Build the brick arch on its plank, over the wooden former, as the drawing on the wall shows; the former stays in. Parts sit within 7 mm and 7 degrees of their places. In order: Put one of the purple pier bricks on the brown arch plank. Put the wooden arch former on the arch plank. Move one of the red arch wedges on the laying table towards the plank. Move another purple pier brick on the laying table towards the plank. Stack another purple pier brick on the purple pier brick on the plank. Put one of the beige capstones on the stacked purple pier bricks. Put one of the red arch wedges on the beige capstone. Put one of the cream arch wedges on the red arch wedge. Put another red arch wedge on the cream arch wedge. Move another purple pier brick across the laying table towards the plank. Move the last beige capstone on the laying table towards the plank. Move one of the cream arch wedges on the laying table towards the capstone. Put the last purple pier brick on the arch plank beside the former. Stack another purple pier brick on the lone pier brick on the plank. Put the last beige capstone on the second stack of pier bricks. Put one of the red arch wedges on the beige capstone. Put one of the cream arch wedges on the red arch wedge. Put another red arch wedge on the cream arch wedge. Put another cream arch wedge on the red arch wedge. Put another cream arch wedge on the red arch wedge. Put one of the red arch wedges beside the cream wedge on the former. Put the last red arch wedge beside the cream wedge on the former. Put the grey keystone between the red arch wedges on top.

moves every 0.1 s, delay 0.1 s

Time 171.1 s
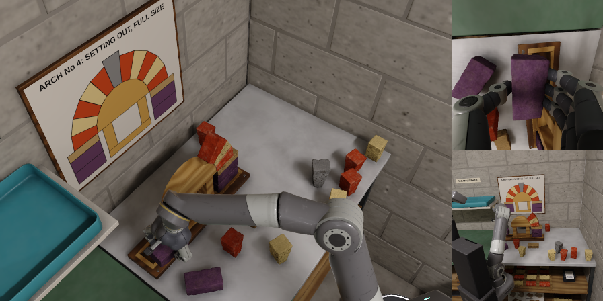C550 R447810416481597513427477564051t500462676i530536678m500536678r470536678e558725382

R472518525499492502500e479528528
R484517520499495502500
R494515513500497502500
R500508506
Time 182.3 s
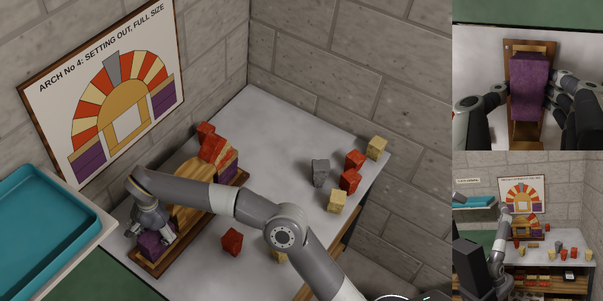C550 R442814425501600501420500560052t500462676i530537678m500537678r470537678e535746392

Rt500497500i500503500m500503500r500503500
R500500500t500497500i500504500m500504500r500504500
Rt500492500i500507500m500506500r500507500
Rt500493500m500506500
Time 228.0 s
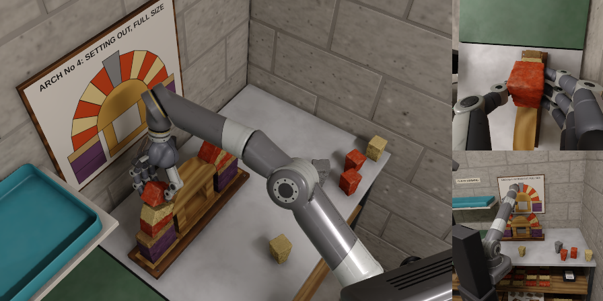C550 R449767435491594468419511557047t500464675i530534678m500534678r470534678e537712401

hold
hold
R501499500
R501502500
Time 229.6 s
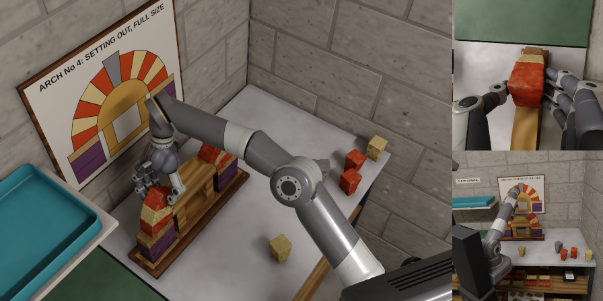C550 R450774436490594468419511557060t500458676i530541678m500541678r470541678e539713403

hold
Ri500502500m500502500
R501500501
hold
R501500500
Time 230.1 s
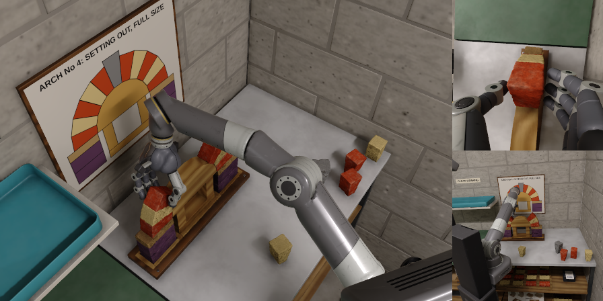C550 R450774436491594468419511557066t500454676i530543678m500543678r470544678e539713403

hold
hold
R501493501
R501484501
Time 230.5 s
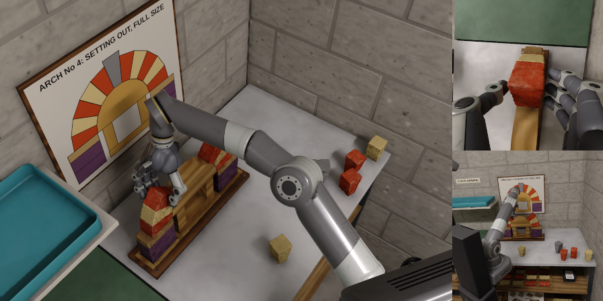C550 R450773436491594468419511557066t500454676i530543678m500543678r470544678e539712403

R501474501
R503468500500501501500r500499500
R514469501499503504500
R527472500497504507500
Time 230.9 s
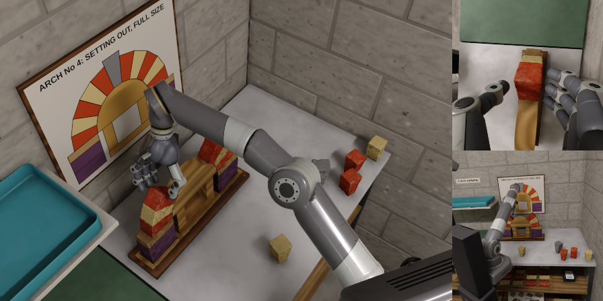C550 R452761436487594468419509559066t500454676i530543678m500543678r470544678e541708401

R535485499496505508500
R536501498496505507500
R536510496496505507500
R541514496496505507500
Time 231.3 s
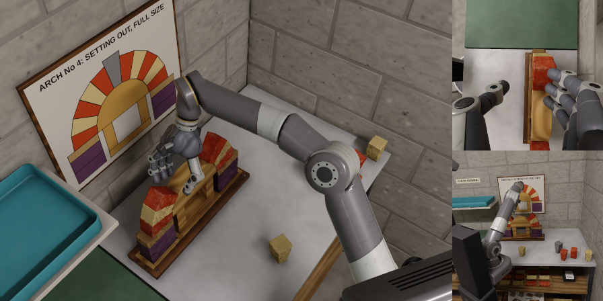C550 R466758435476590465423504563066t500454676i530543678m500543678r470544678e565693401

R547518496495506507500e553480493
R548522496494506508500
R548523497494505508500
R547523496495505507500
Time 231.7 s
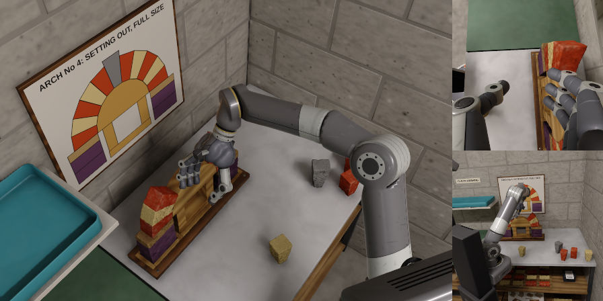C550 R488768433460583461429499571066t500454676i530543678m500543678r470544678e587685396

R546524496495505507500
R546524496494504507500
R546524497494504507500
R546525496494505507500
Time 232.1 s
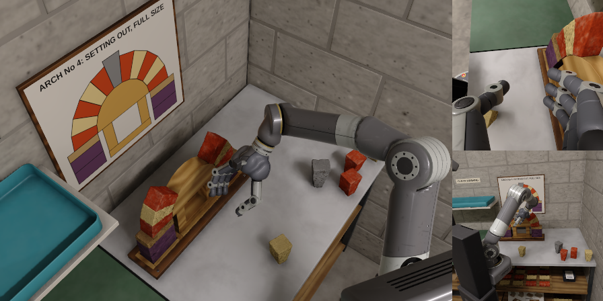C550 R506777431450576458434497575066t500454676i530543678m500543678r470544678e602683393

R546525495494504507500
R546525496494504506500
R545526496494504506500
R544527495494504507500
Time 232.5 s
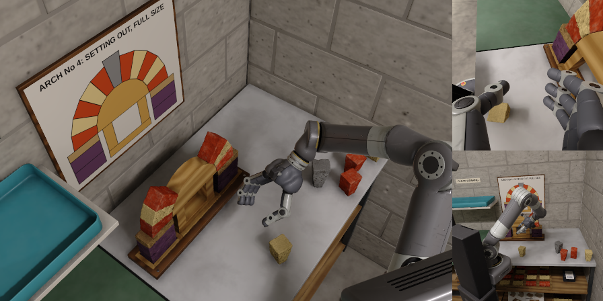C550 R526788429439566457440497580066t500454676i530543678m500543678r470544678e618687393

R543528495493504507500e539523507
R540527495494503506500
R535526495495502505500
R526523495495502504500
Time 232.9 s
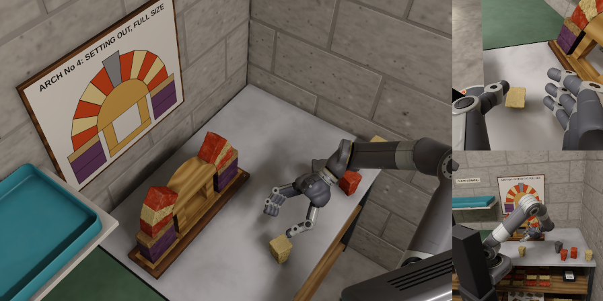C550 R546801427429554455445498584066t500454676i530543678m500543678r470544678e633697396

R518519496496502503500
R509511498
R502503499
hold
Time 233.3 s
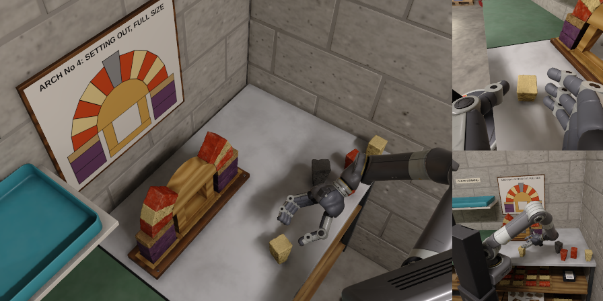C550 R551806426426550454447500585066t500454676i530543678m500543678r470544678e638702397

hold
hold
hold
R496511498
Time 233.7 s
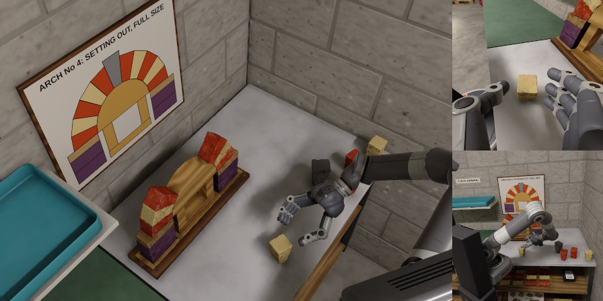C550 R551806426427550454447500585066t500454676i530543678m500543678r470544678e638702397

R492522495
R488529493
R487533492500500500500
R488531493
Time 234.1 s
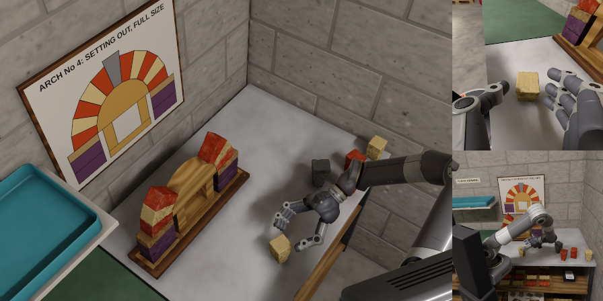C550 R546819423427550454447500585066t500454676i530543678m500543678r470544678e638710404

R490527495t500504500i500496500m500496500r500495500
R493520495t500512500i500488500m500488500r500488500
R495513496t500512500i500488500m500488500r500487500
R497506498t500508500i500494500m500494500r500499500
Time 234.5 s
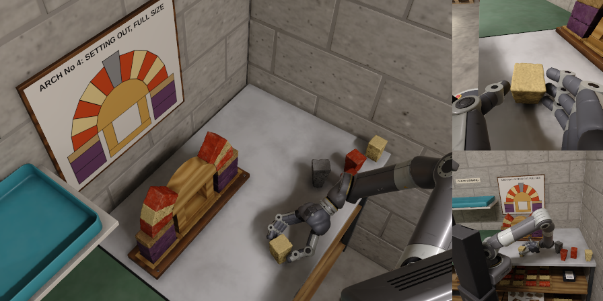C550 R543828421427549454447500585053t500460676i530537678m500537678r470536679e638717409

Rt500503499i500499499m500499499r500499499
R500501500t500511497i500496498m500496498r500494498
Rt500519494i500491497m500490497r500489497
R500499500t500520494i500490497
R500492501t500521494i500488498m500488498r500487498
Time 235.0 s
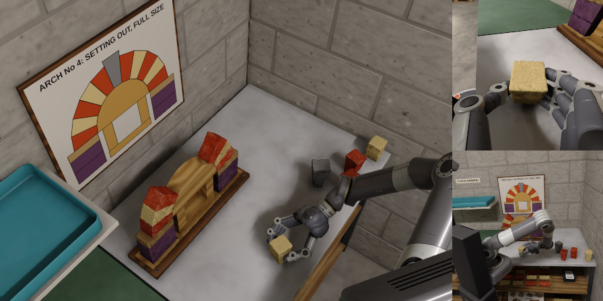C550 R542829420427550454447500585047t500464675i530534677m500534678r470534678e638717409

R499483501
R496474501501499499500
R492468501502498498500r500488497
R487469502503498497500
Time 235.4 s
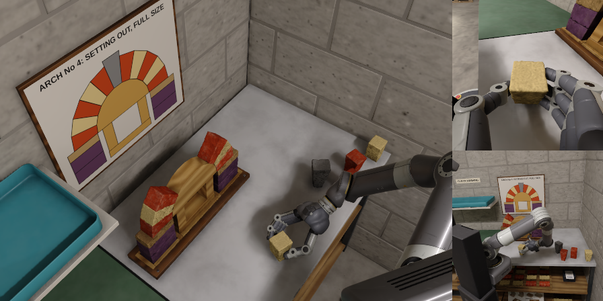C550 R540818421428552454446499584046t500464675i530534678m500534678r470534678e635708405

R485474503503498497500
R490484502
hold
hold
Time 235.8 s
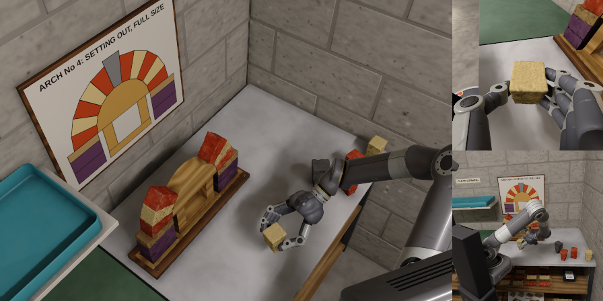C550 R536811422431556454444499583046t500464675i530534678m500534678r470534678e630701402

hold
R490491502501499499500
R479481505503498498500
R469473507504498497500
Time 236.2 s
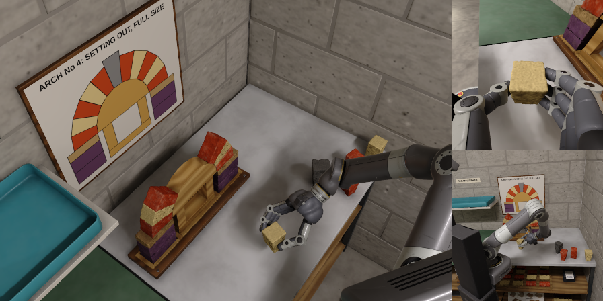C550 R534809423431556454443498582046t500464675i530534678m500534678r470534678e626699402

R464468507504497496500
R461465508505496495500
R459465509506496495500
R458464508506496495500
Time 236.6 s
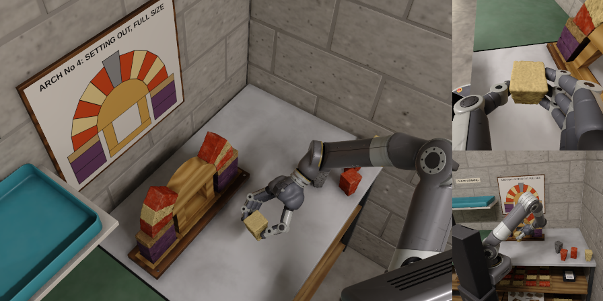C550 R515793427439566455438496579046t500464675i530534678m500534678r470534678e612690399

R460464508505497495500
R460465509505496495500
R460465509505496495500
R459465509505496495500
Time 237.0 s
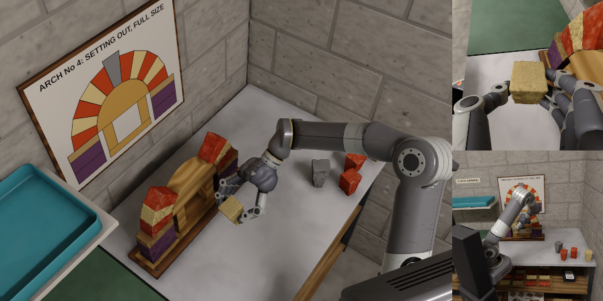C550 R499780430447573457434496575046t500464675i530534678m500534678r470534678e597685397

R459465509505495495500
R458467510505495495500
R457469511505496495500
R457471512505495494500
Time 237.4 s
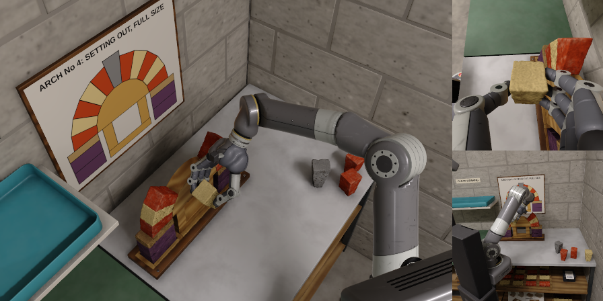C550 R478764435458581460427497569046t500464675i530534678m500534678r470534678e581688400

R457475513505495494500
R459484514505495495500
R464491515505495496500
R472499512504497497500
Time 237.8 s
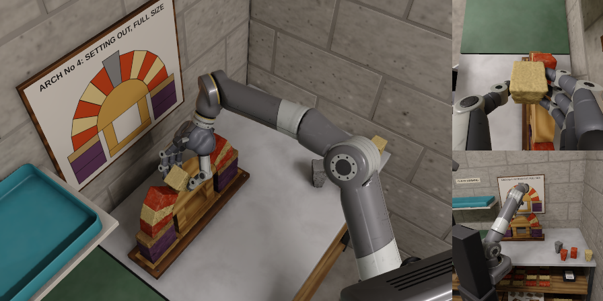C550 R461756441469587463422499562046t500464675i530534678m500534678r470534678e559700405

R482509507502498498500
R492511503
R498505502501500501500
hold
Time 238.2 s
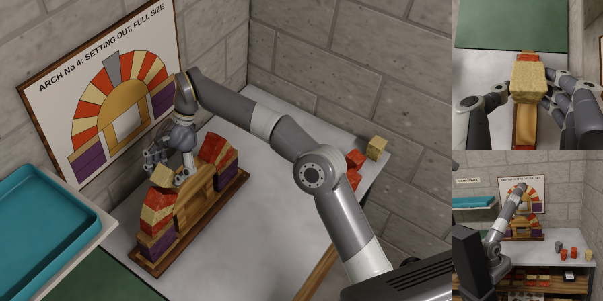C550 R456760443472589464421500561046t500464675i530534678m500534678r470534678e552705406

hold
R501499500500500500500
hold
hold
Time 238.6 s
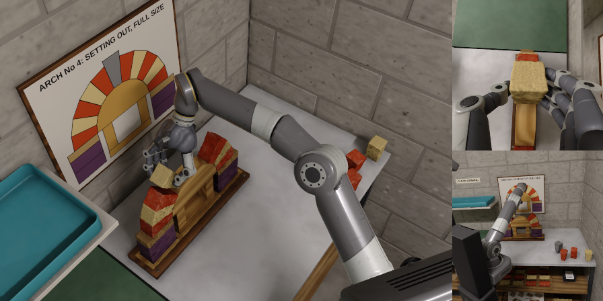C550 R456760443472589464421499561046t500464675i530534678m500534678r470534678e552705406

hold
R500505500
R500511499
R500512499
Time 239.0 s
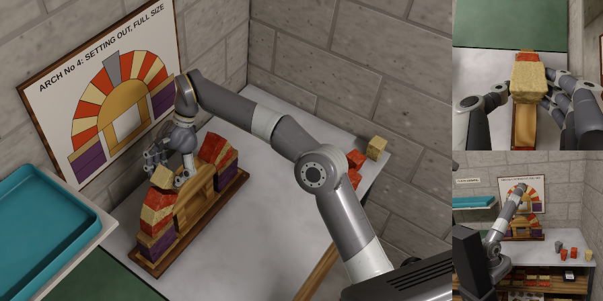C550 R456763443472589464421499561046t500464675i530534678m500534678r470534678e553705406

R500509500
R500506500
R500505499t500516496i500491498m500491498r500491498
R500503499t500505499i500497499m500497499r500497499
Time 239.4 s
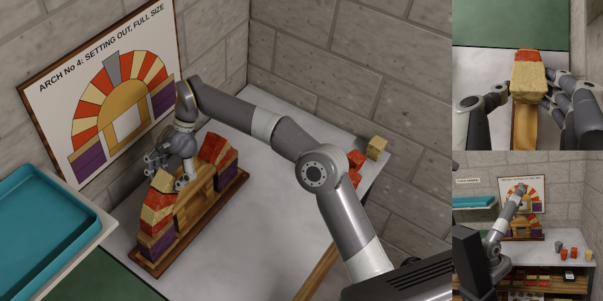C550 R455767443472589464421499561046t500464675i530534678m500534678r470534678e553705407

Rt500499500i500501500m500501500r500501500
R501499500t500498500i500502500m500502500r500502500
Rt500497500i500503500m500503500r500503500
Rt500497500i500504500m500504500r500504500
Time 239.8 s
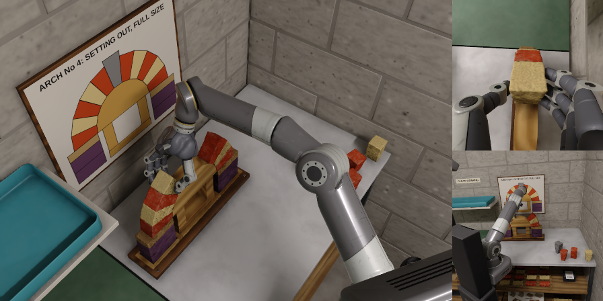C550 R456767443472589464421499561052t500461675i530536678m500537678r470537678e553705407

Rt500492500i500508500m500508500r500508500
Rt500494500m500506500
Ri500504500r500504500
hold
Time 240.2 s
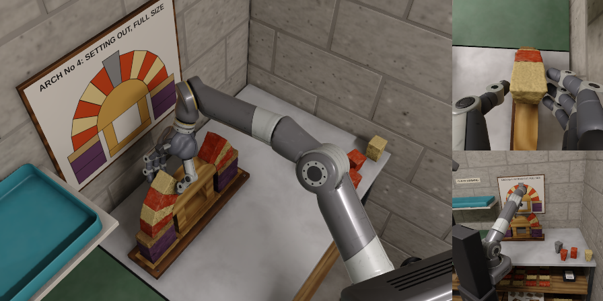C550 R456767443472589464421499561064t500455675i530543678m500543678r470543678e553705407

R501496501m500501500
R502488502
R503478504
R504468506
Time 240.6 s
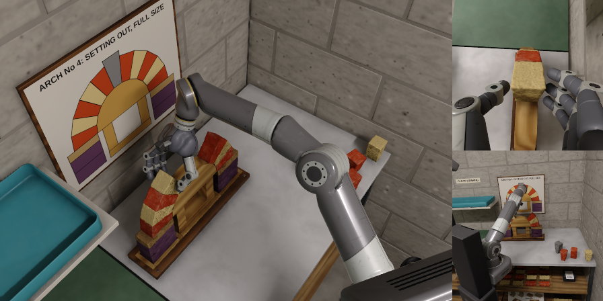C550 R456761444471589464421499561065t500455675i530543678m500543678r470543678e553705406

R513466510502500499500
R528470515505500497500
R540480519507500495500
R546493520507500495500e527481496
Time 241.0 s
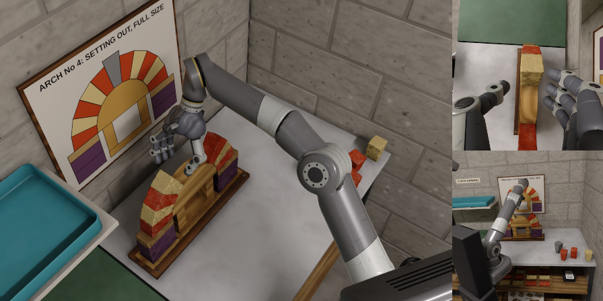C550 R470749451476593472421498561065t500455675i530543678m500543678r470543678e556700404

R548504520506501495500
R549509520506501495500
R548511519507500495500
R547512518507500495500
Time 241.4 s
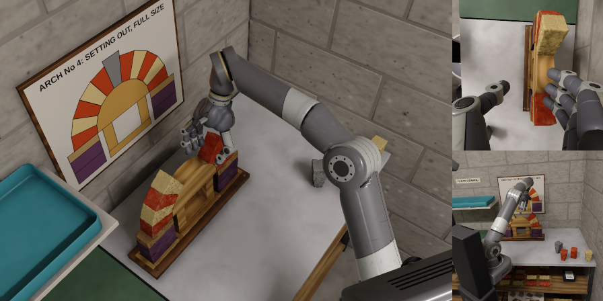C550 R492753460482597481421497561065t500455675i530543678m500543678r470543678e569691401

R548513518506500495500
R548514519506500496500
R547515520506501496500
R547515519506501495500e520492494
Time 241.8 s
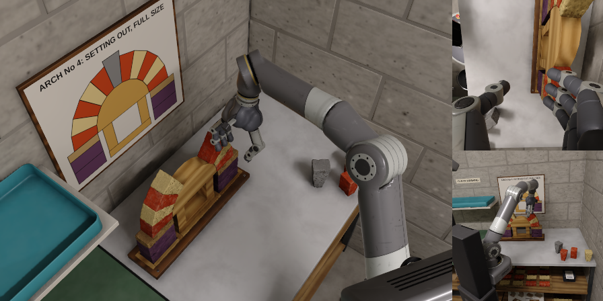C550 R511759468487599489421496562065t500455675i530543678m500543678r470543678e579686397

R546515519506500495500
R547516519506500495500
R547516519507500495500
R546516519507500496500
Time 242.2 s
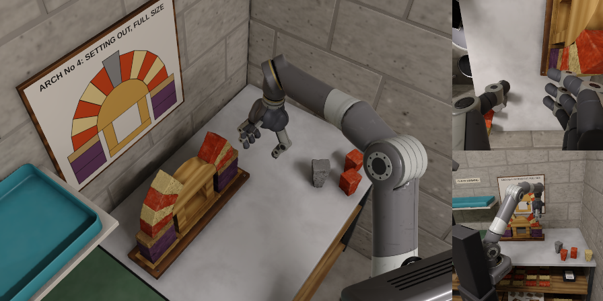C550 R532766477494600499421496561065t500455675i530543678m500543678r470543678e587683394

R546516519506501496500
R546516520506501496500
R547517520507501495500
R546516519507500495500
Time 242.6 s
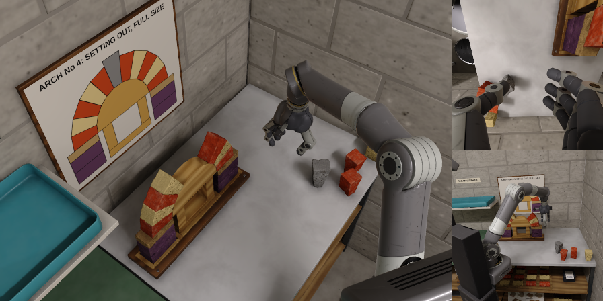C550 R555774487501600510421495562065t500455675i530543678m500543678r470543678e593682392

R546516519506500496500e515501501
R547517519506501496500e516503502
R547517520507501496500
R546516519507500496500
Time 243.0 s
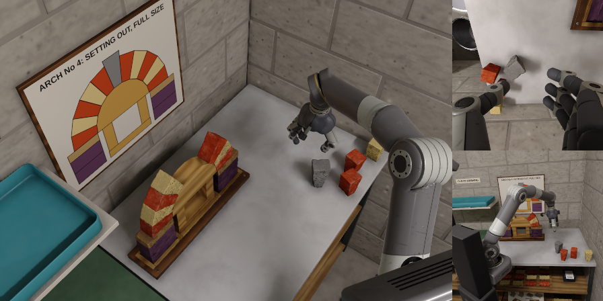C550 R576782496507598519422494562065t500455675i530543678m500543678r470543678e599683393

R545516519506500496500
R547517520506501496500
R547518520507501496500
R546517519507500495500
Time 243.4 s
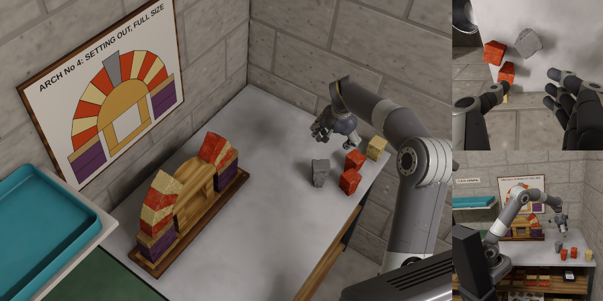C550 R595789504512596526422493562065t500455675i530543678m500543678r470543678e604685395

R545517519507500495500
R545518520507500496500
R546519520507501496500
R545520519507501496500e516513511
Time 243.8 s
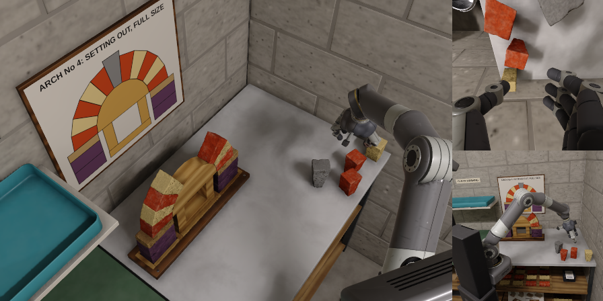C550 R615797512518592535421492561065t500455675i530543678m500543678r470543678e610690399

R543520519506500496500
R540521518506500496500
R533521515506500497500
R525518511504500498500
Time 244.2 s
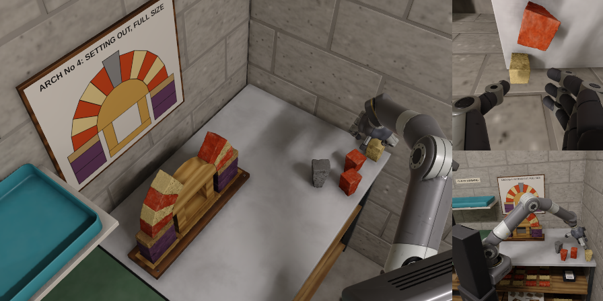C550 R633806520523588543421491561065t500455675i530543678m500543678r470543678e616696405

R516511507503501498500
R506505503
hold
hold
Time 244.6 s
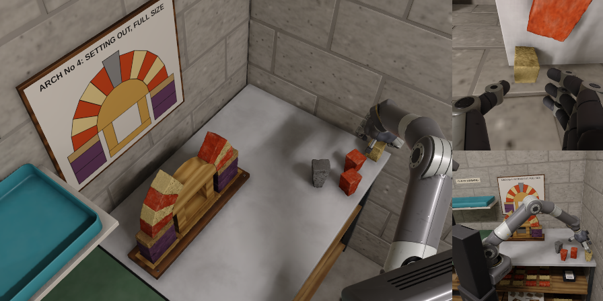C550 R637809522525586545421491561065t500455675i530543678m500543678r470543678e616699406

hold
R501511502
R502522503500499500500
R503528504
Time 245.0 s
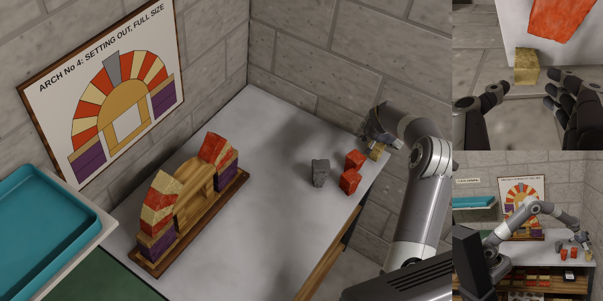C550 R638816523524586545421491560065t500455675i530543678m500543678r470543678e617701409

R503526504t500504501i500496500m500496500r500496500
R502521503t500512501i500488500m500488500r500488500
R501515502t500512500i500488500m500488500r500488500
R501507501t500502500i500499500m500499500r500498500
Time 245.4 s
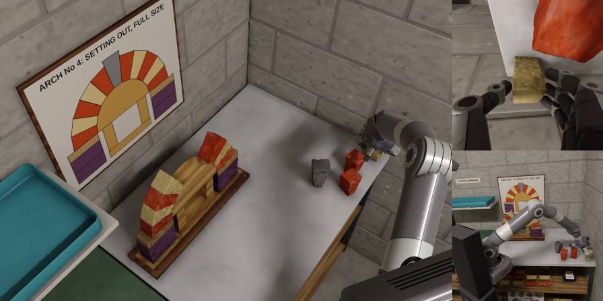C550 R639824524524586545421491560049t500462676i530534678m500534678r470534679e617706413

Rt500508498i500497499m500497499r500497499
Rt500517495i500493498m500493498r500492498
Rt500522493i500489497m500489497r500488497
R500499500
R499492500t500522494i500488498m500488498r500487497
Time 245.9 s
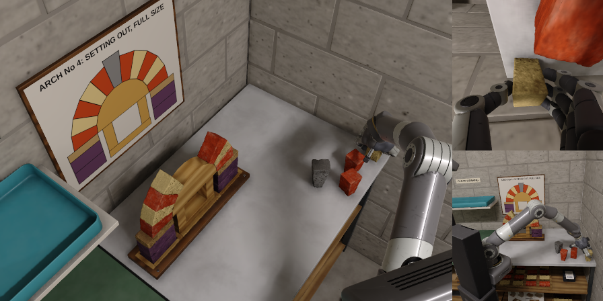C550 R639824524524586545421491560047t500464675i530534678m500534677r470534678e617707413

R499484500
R497474499500500500500
R493468498499499501500
R489468497498499502500
